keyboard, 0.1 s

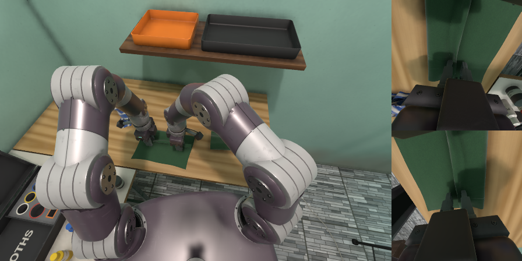R -70 674 372, -1 100 2, 17 -1 99, 23. L -209 676 397, 0 100 0, -17 0 -99, 22. Base. Head -6 56. Camera 1462, 0 83 56, 100 0 0

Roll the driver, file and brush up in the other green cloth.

R> a1 r5 s4 x1 L> a1 r5 s4 x1
